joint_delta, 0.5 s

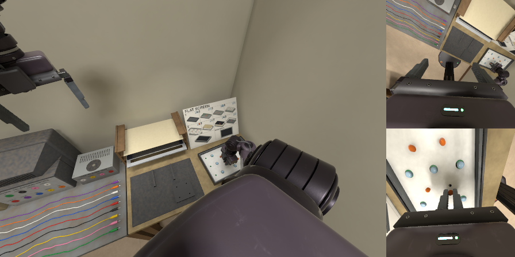R joints -6 2 60 89 -65 -83 -62, 265 -490 43, 0 0 -100, -92 38 0, 11. L joints 148 -6 -134 68 -77 71 146, 512 24 604, 0 0 -100, 0 -100 0, 110. Torso joints 921. Base. Head -43 47. Camera 113 -57 806, 50 -46 -73, -68 -73 0

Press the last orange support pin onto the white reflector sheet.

R467535457463544555499489 B500500500 E500500
